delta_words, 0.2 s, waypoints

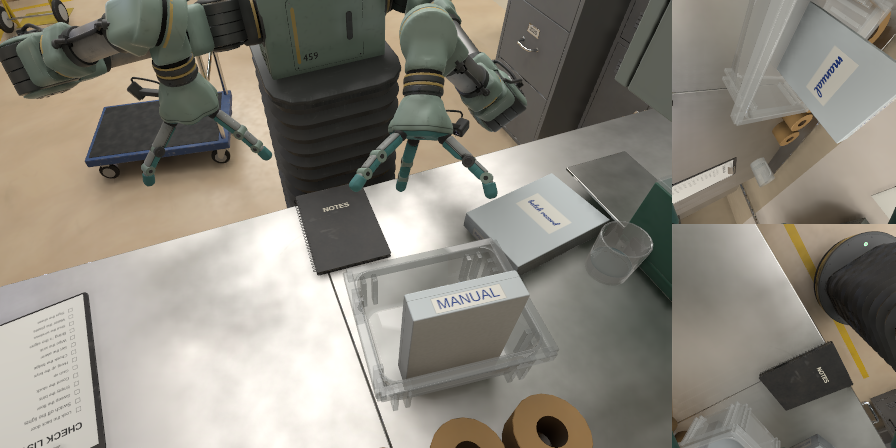R -257 498 593, 0 100 0, 71 0 70, 142, tips 0 -108 127, 95 55 129, -96 55 129. L 84 503 469, -11 71 -69, 91 -21 -36, 142, tips 0 109 127, 96 -55 129, -96 -55 129. Camera 717, -5 76 64, 100 7 0

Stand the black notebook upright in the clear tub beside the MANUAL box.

R left 1 up 1 tipaway 0t500499499i501500500m500500500 L left 18 down 17 away 26 tipaway 10 ccw 15 tipleft 12t500500500i500500499m500500500
